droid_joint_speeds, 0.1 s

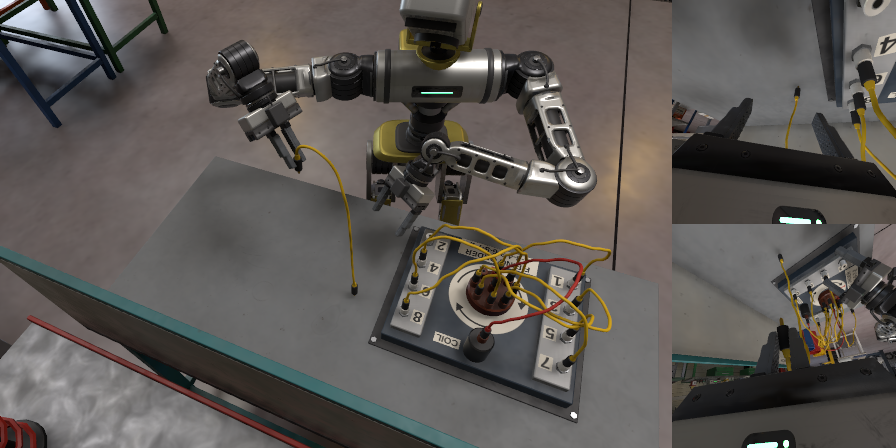R joints 80 82 -36 113 115 -92 -7, 375 -302 415, 42 46 -78, -74 68 0, 15. L joints 78 13 -86 122 51 -77 56, 340 -104 179, 34 -46 -82, 81 59 1, 84. Torso joints 447. Base. Camera 985 -141 1033, -59 -9 -80, -7 100 -5

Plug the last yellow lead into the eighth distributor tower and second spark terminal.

[0.13, 0.17, 0.06, 0.13, 0.09, -0.44, 0.17, 1.00, -0.20, -0.19, -0.34, -0.55, -0.28, 0.42, -0.10, 0.24, -0.003, 0.000, 0.000, 0.00]
